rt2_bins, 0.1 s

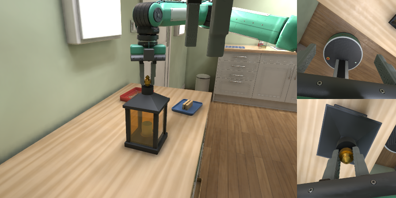R 639 -274 245, 0 0 -100, -100 -4 0, 23. L 576 51 403, 0 0 -100, 0 -100 0, 110. Camera 686 372 434, -7 -93 -37, -100 7 1

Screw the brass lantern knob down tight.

0 128 128 128 128 128 88 223 128 128 128 128 128 128 0
